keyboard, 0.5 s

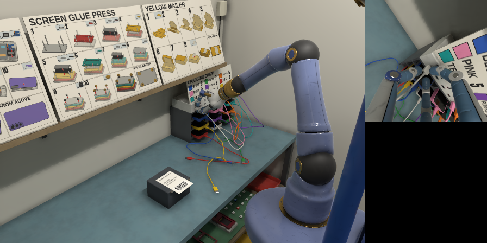R 82 571 1279, -61 63 48, 33 -34 88, 19, tips 0 -18 146, 14 9 146, -15 9 146. Base. Camera 759, 0 45 89, 100 0 0

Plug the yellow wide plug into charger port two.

> d5 s4 z15 thumb 0 -6 0 index 6 4 0 middle -5 4 0
